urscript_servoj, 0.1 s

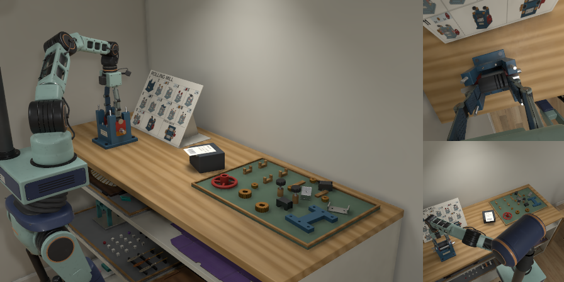R joints -60 59 -37 56 33 75 29, 495 453 151, -2 0 -100, 1 -100 0, 74. Torso joints 419. Base. Camera -518 -1501 830, 59 72 -36, 77 -63 -1
servoj([-1.0514, 1.0229, -0.6438, 0.9737, 0.5712, 1.3118, 0.5012])
rq_move(117)
set_torso([0.419])
set_base([0.000, 0.000, 0.0000])

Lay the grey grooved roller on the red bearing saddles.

servoj([-1.0545, 1.0130, -0.6459, 0.9827, 0.5700, 1.3117, 0.4994])
rq_move(137)
set_base([0.000, 0.000, 0.0001])
